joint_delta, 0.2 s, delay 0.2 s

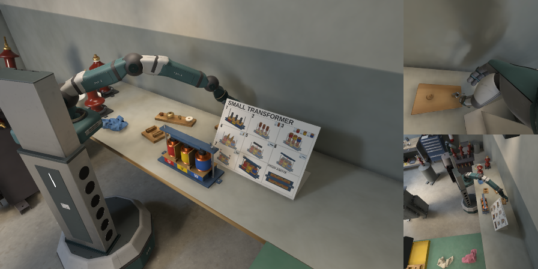R joints 62 65 52 27 0, 430 -675 101, 0 0 -100, 46 -89 0, 40, tips 15 20 124, 21 74 125, 5 75 125. Torso joints 598. Base. Camera -732 -925 814, 77 28 -57, 32 -95 -4

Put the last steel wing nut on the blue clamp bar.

R500512498491500499t500500500i500500500m500500500 B500500500
